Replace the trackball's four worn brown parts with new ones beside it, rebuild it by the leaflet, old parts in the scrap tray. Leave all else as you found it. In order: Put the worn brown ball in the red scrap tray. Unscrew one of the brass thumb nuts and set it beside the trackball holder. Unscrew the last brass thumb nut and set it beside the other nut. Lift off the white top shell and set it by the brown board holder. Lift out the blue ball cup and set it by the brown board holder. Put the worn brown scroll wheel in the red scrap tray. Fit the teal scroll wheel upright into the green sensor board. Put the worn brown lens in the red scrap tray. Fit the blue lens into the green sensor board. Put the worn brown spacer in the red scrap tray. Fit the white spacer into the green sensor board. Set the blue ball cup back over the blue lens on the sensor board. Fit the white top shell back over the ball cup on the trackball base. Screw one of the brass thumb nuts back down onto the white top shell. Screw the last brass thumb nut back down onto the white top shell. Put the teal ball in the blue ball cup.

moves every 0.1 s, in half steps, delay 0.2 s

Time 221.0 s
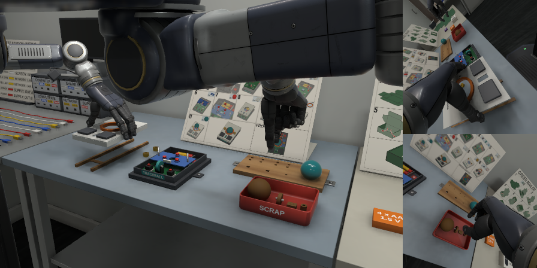C518 R538555413500600500548500588012t515528624i515566626m506544574r490540566l479539559e543497312 L439570470500600501411499546096t515523617i521384619m504386621r488385617l472395602e344518465

L595498462t498499500r500503501e579488555
L596500460
L595498462
L595498462e600488536
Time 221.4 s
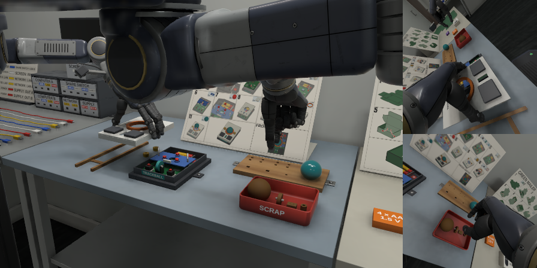C518 R538556413500600500548500588012t515528624i515566626m506544574r490540566l479539559e543497312 L458569463499600500412499547096t515523617i521384619m504386621r488386617l472395602e357516474

L581512468
L557534477
L531544486
L510536495
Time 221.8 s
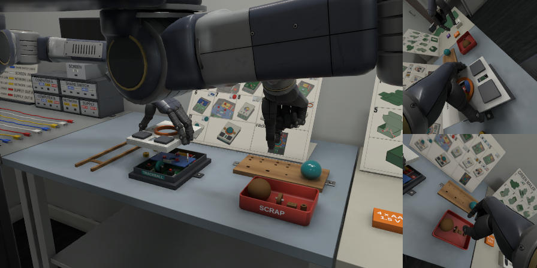C518 R539555413500600500548500588012t515528624i515566626m506544574r490540566l479539559e543497312 L477571455499600500412499547096t515523617i521384619m504386621r488386618l472395601e377514482

L498522499
hold
L498502499
L498500499
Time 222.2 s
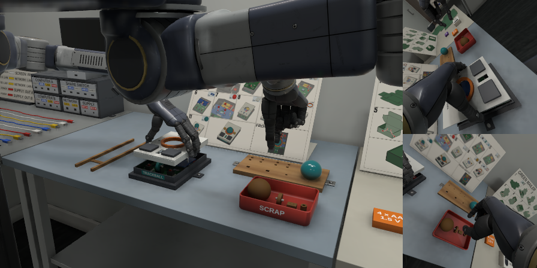C518 R538555413500600500548500588012t515528624i515566626m506544574r490540566l479539559e543497312 L480578454500600500412500547096t515523617i521384619m504386621r488386618l472395601e382519482

hold
hold
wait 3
L496500499498500499500
L496502501
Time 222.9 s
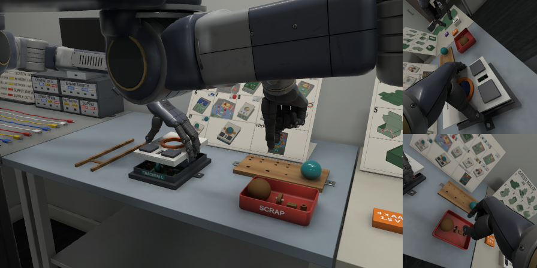C518 R538555413500600500548500588012t515528624i515566626m506544574r490540566l479539559e543497312 L480578454500600500412500547096t515523617i521384619m504386621r488386618l472395601e382519482

L498506501498500501500
L498508499
L499506498498500499500
L497504497
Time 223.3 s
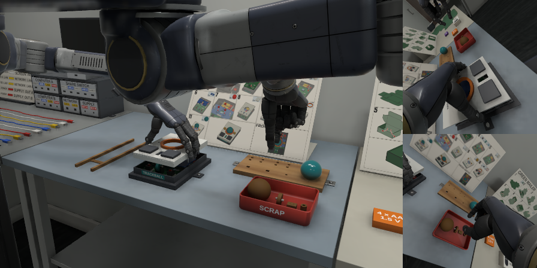C518 R538555413500600500548500588012t515528624i515566626m506544574r490540566l479539559e543497312 L479579454499600498412500547096t515523617i521384619m504386621r488386618l472395601e382520482

L496504499
Lt499500500i499506503m501503501r501502501
hold
hold
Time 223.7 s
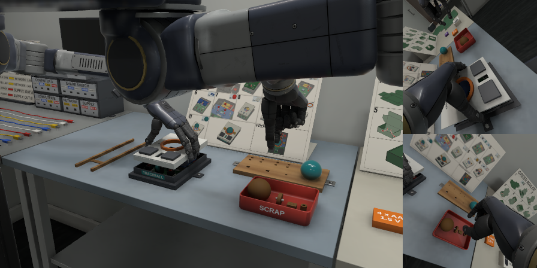C518 R538555413500600500548500588012t515528624i515566626m506544574r490540566l479539559e543497312 L479580454500600497412501547096t515523617i521384619m504386621r488385617l472394601e381521482

L498498499e506492502
L498492499e501488502
L498486499i499506502l499501501
L497484497
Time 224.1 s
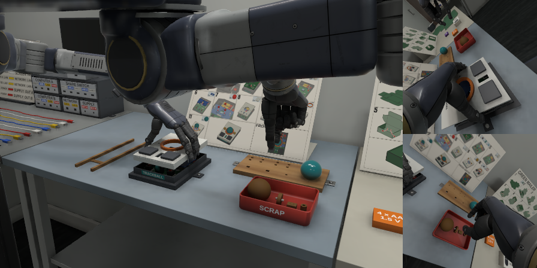C518 R538555413500600500548500588012t515528624i515566626m506544574r490540566l479539559e543497312 L479579454500600498412501547096t515524616i521384619m504386622r488386618l472394601e381520482

hold
L498498499
hold
hold
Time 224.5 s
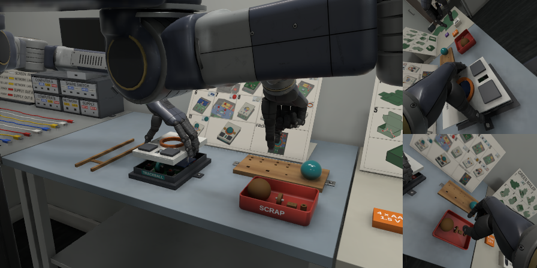C518 R538555413500600500548500588012t515528624i515566626m506544574r490540566l479539559e543497312 L479577454500600498412501547096t515524616i520385619m504386622r488386618l471395602e381519482

L498500499
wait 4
L501502502500498500500
L503504505
L501506502
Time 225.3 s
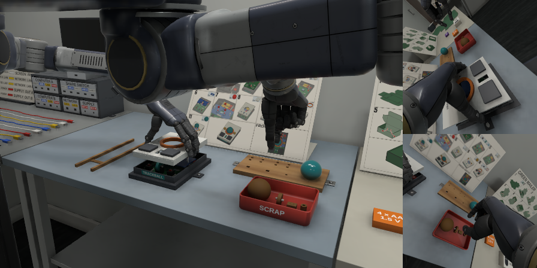C518 R538555413500600500548500588012t515528624i515566626m506544574r490540566l479539559e543497312 L479578454500600497412501547096t515524616i520385619m504386622r488386618l471395602e382519482

L500506500498500499500
L498506499
L498504499
L498504499
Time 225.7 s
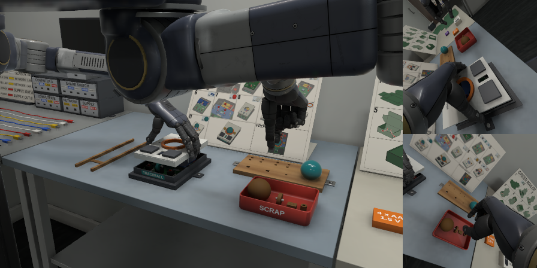C518 R538555413500600500548500588012t515528624i515566626m506544574r490540566l479539559e543497312 L480579455500600497411501546096t515524616i520385619m504386622r488386618l471395602e382520482

Lt500499500i500505502r499502501
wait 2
L496498499
L496492499
L498486499t498498500i500505502r500503501
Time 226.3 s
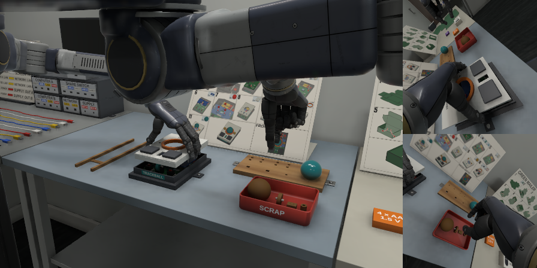C518 R538555413500600500548500588012t515528624i515566626m506544574r490540566l479539559e543497312 L480579455500600497411502546096t516524616i521385619m504386622r488386618l471395602e382521482

L498484499
L499490498
L499498498
hold
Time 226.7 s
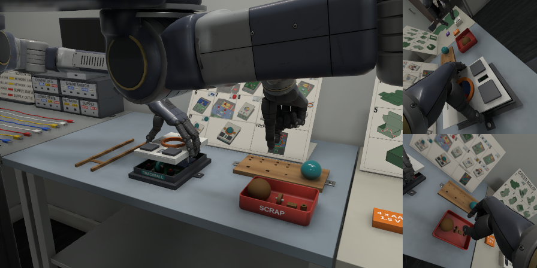C518 R538555413500600500548500588012t515528624i515566626m506544574r490540566l479539559e543497312 L480577455500600497411501546096t516524616i521385619m504386622r487386618l471395602e382520482

hold
hold
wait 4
L499502502t497498501r501502501l500499500
L501506504502500501500
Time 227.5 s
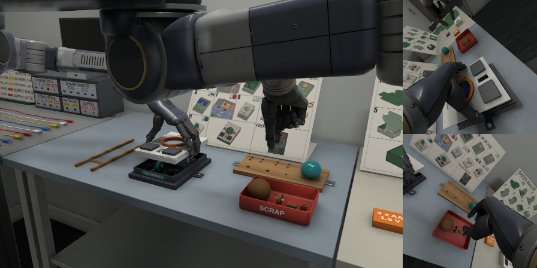C518 R538555413500600500548500588012t515528624i515566626m506544574r490540566l479539559e543497312 L480577455500600496411501546096t515524616i521385619m504386622r487386618l471395602e382520482

L501510504
L499508502
L498506499e500500500
L498504499t500499500m499503500r500503501e502498501
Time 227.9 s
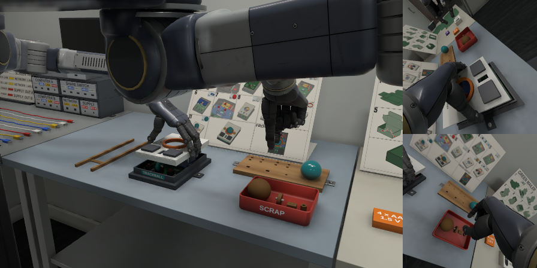C518 R538555413500600500548500588012t515528624i515566626m506544574r490540566l479539559e543497312 L480579456499600497411501546096t514523616i521385619m504386622r488386618l472396602e382521482

L498502499
hold
L498498499501500498500
hold
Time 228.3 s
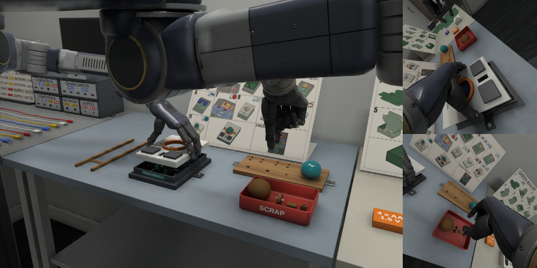C518 R538555413500600500548500588012t515528624i515566626m506544574r490540566l479539559e543497312 L480580456499600497411501546096t515523616i521385619m504386621r488386618l472396602e383521482

hold
L497506497
L499512498
L498516499
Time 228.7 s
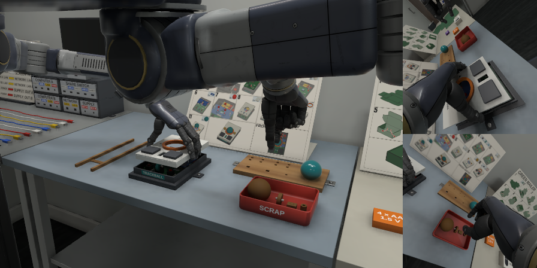C518 R538555413500600500548500588012t515528624i515566626m506544574r490540566l479539559e543497312 L480581456500600497411501546096t515523616i521385619m504386621r488386618l472396602e382521482

L498518499i500503502m500502501r500502500
L496520499t499499501i500501501m500501501r500501500l500499500
L496522499t500501500i500501500m500499500r500499500
Lt500503498i500500499m500498498r500498499l500499500
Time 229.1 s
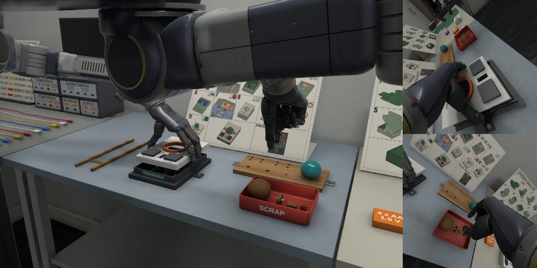C518 R538555413500600500548500588012t515528624i515566626m506544574r490540566l479539559e543497312 L481582456501600498411502546096t515523616i521382618m504385621r488385617l472394601e382523482

Lt499504497i500500498m500497497r500497498l500499499
Lt498505497i500498498m500496497r500497497l500498499
Lt499506496i500496497m500494495r500493494l499488490
L499514498t499506495l500487489
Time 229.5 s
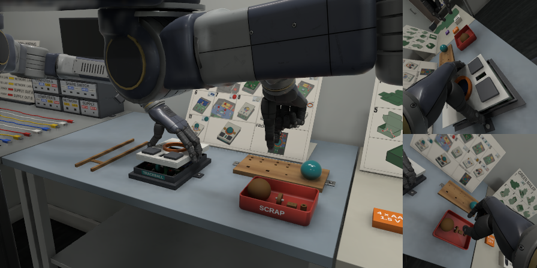C518 R538555413500600500548500588012t515528624i515566626m506544574r490540566l479539559e544497313 L480583456501600498411502546096t516526614i521380615m504382618r488382615l472393601e382523481

L499512498t500504497r500496497l500489490
Li500501500l500494494
Lt500498501r500503502l501500500
L499498498500502500500t500499500i500501500r500501501l501502502
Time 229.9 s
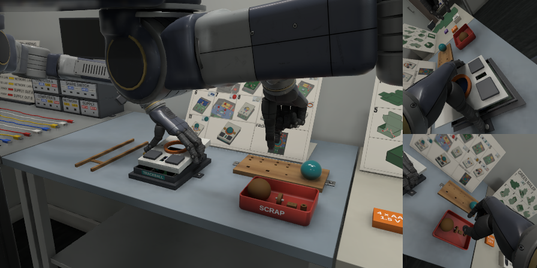C518 R538555413500600500548500588012t515528624i515566626m506544574r490540566l479539559e543497312 L481584456500600498411501546096t515535609i521376612m504377614r488376611l471380590e382524481

L501492496502502501500t500500499i500499500r500500499
L503488497502502501500i500499500r500499499e509482505
L503486497502502501500r500499499e507484504
Lt500500501i500499499m500498499r500498498l500499499
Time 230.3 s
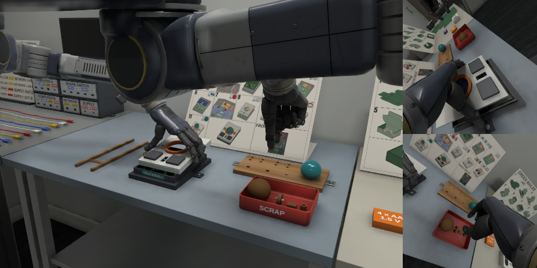C518 R538555413500600500548500588012t515528624i515566626m506544574r490540566l479539559e543497312 L481583456500600499412500547096t515534608i521375612m504377614r488377611l472382591e384522482

L499496498t500498503l499497497
Li500500499m500498499r500498499
L498498499t500498502
hold
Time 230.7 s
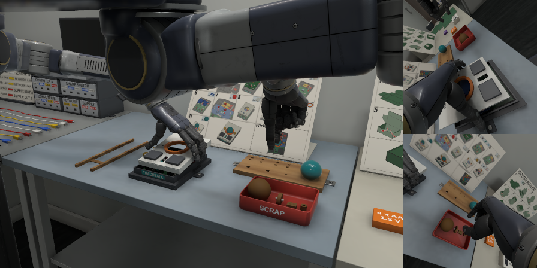C518 R538555413500600500548500588012t515528624i515566626m506544574r490540566l479539559e543497312 L481582455499600499412500547096t515533610i521375611m504376614r488375609l471380589e384521482

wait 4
L496500499
hold
hold
hold
L499498498502500499500
L499498498505500497500
L499500498507500496500
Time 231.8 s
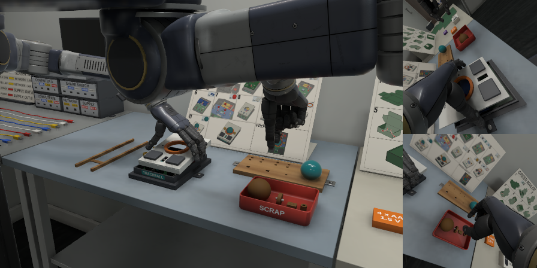C518 R538555413500600500548500588012t515528624i515566626m506544574r490540566l479539559e543497312 L481582455500600500412500547096t515532611i521375611m504375613r488374609l471379588e384521482

L498500499507500496500
L498498499507498496500
L499498498506498495500
L499498498506500495500
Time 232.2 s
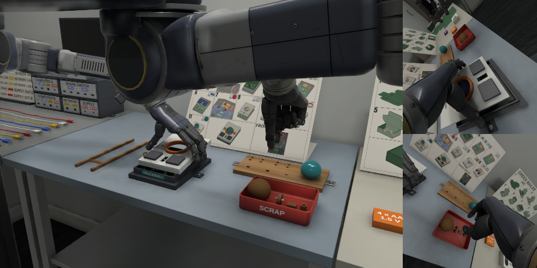C518 R538555413500600500548500588012t515528624i515566626m506544574r490540566l479539559e543497312 L481582455502600505412500547096t515532611i521375611m504375613r488374609l471379588e383520482

L499500498507500498500
L499500498507500498500
L499500498505500497500t500496503i500503503m500504504r500505504l501504504
Lt500490507i500511509m500512509r500513509l501511510
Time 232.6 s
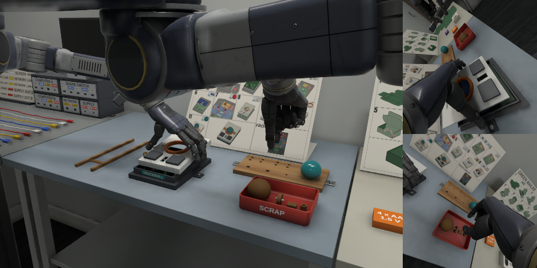C518 R538555413500600500548500588012t515528624i515566626m506544574r490540566l479539559e543497312 L482582455505599510412500547096t515532611i521375611m504375613r488374609l471379588e383519482

Lt500488508i500512509m500513509r500513509l501511510
Li500514509m500513508r500513508l500511508
Lt500499500i500502500m500499498r500501500l500503502
Lt500499499i500503500r500502500
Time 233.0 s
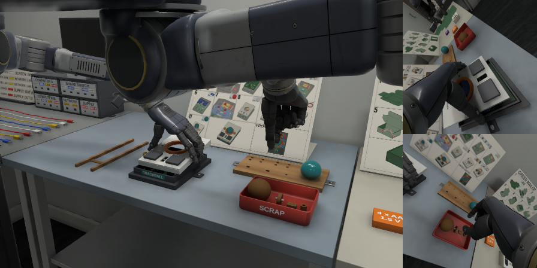C518 R538555413500600500548500588012t515528624i515566626m506544574r490540566l479539559e543497312 L482582455505599511412500547096t515526616i521382618m504385621r488385617l472389598e383519482

hold
Lt499492503i500506503m500505502r500499500l500504503
hold
L498498499
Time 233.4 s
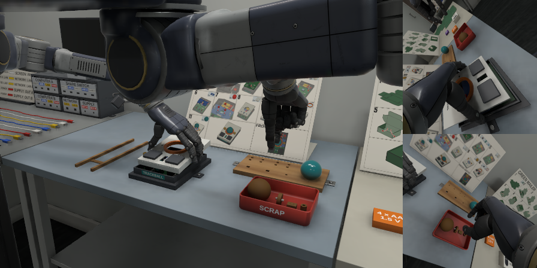C518 R538555413500600500548500588012t515528624i515566626m506544574r490540566l479539559e543497312 L482582455505599510412500547096t516525616i521384618m504384619r488385617l472391599e383519482

L498496499r500502501
L498494499498500501500t499497501
L498492499495500503500
L500492500495500503500
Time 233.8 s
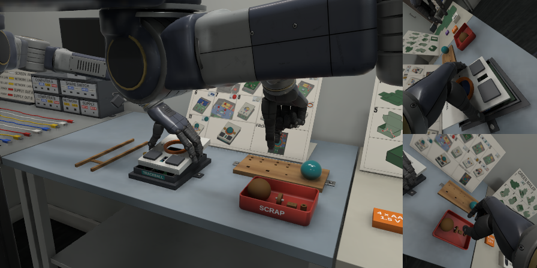C518 R538555413500600500548500588012t515528624i515566626m506544574r490540566l479539559e543497312 L482582455505599510412500547096t516522617i522384618m504386621r488385617l472395602e382519482

L501490498495500503500
L498490499495500503500
L498490501495500503500
L498490499495500503500e504496501
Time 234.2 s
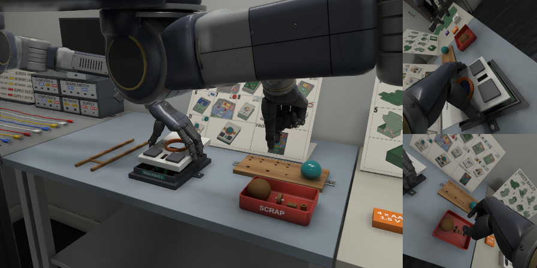C518 R538555413500600500548500588012t515528624i515566626m506544574r490540566l479539559e543497312 L482580455503600506412500547096t516522618i522384618m504386621r488385618l472395602e383519482

L498492499495500503500t498498501i499506503r500503501e504496501
L498492499495500503500e502500501
L494492498496500501500e498500499
L489494495498500501500
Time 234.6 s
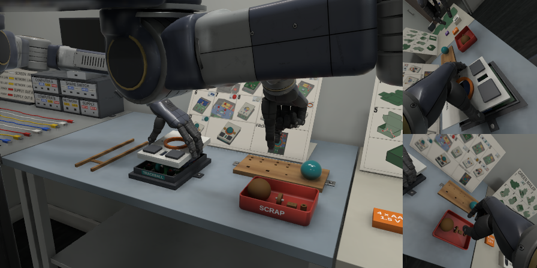C518 R538555413500600500548500588012t515528624i515566626m506544574r490540566l479539559e543497312 L482579456501600502412499547096t515522617i521384619m503386621r487386618l472395602e384518483

L485498495
L485500493
L491498495
L495498496
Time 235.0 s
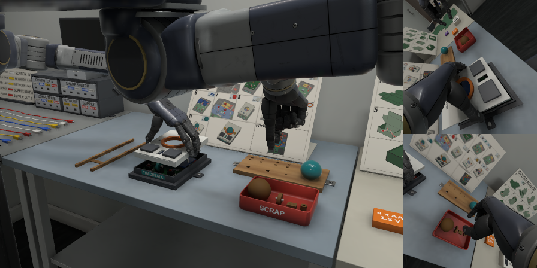C518 R538555413500600500548500588012t515528624i515566626m506544574r490540566l479539559e543497312 L479578455500600501412499547096t515523617i521384619m503386621r487386618l472395602e382518482

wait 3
L498498499
hold
hold
L498500499498500499500
L498500499496500499500
L498500499496502499500
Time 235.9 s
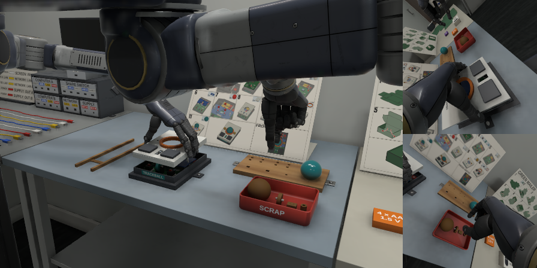C518 R538555413500600500548500588012t515528624i515566626m506544574r490540566l479539559e543497312 L479578454500600501412499547096t515523617i521384619m503386621r487386618l472395602e381518482

L498500499496502499500
L498500499496500501500
L498500501496500501500
L498502499
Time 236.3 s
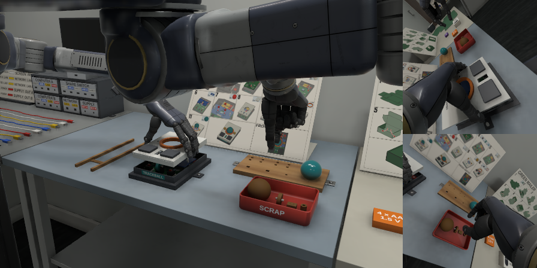C518 R538555413500600500548500588012t515528624i515566626m506544574r490540566l479539559e543497312 L479578454500600498412501548096t515523617i521384619m503386621r487386618l472395602e381520482

L498504499498500499500
L498506499
L496506499
L498506499
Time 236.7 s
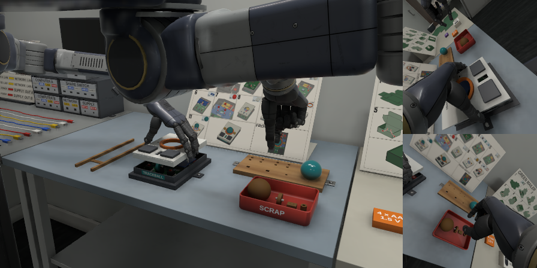C518 R538555413500600500548500588012t515528624i515566626m506544574r490540566l479539559e543497312 L479579454500600495412502547096t515523617i521384619m503386621r487386618l472395602e381521482

L498504499
L498502499
hold
hold
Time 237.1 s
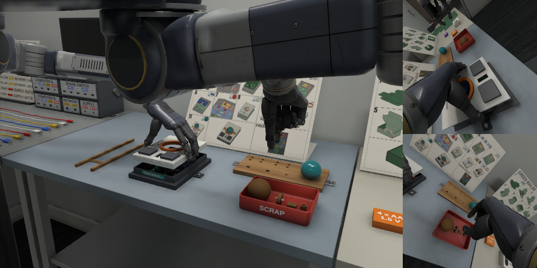C518 R538555413500600500548500588012t515528624i515566626m506544574r490540566l479539559e543497312 L479580454500600495412502548096t515523617i521384619m503386621r487386618l472395602e381522481

L498506499
L499512498
L499516498
L498516499t501498501i500504502m501502501e502508499
